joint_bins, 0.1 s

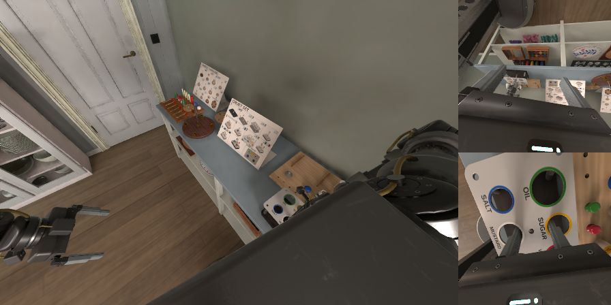R joints 43 79 -123 128 3 -46 -95, 196 -413 91, 22 3 -98, 15 -99 1, 53. L joints 102 63 -119 126 -43 14 55, 389 249 319, -7 -57 -82, 99 -13 0, 110. Torso joints 893. Base. Camera 119 -35 815, 58 -29 -76, -45 -89 0

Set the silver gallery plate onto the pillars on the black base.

125 125 128 125 132 128 127 101 128 128 128 128 128 128 128 255 128 128 128 128
